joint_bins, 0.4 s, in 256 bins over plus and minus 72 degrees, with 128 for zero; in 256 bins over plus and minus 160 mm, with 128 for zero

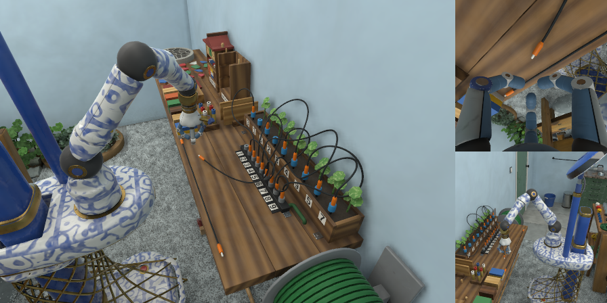R joints 9 36 51 111 147 -48 37, 425 232 88, -1 5 -100, -93 -37 -1, 24, tips 0 -20 133, 17 10 132, -18 10 133. Torso joints 521. Base. Camera 278 -726 750, 24 76 -61, 95 -32 -3

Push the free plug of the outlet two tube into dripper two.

129 138 120 127 122 133 126 43 128 128 128 128 128 128 128 128 128 128 128 128 128
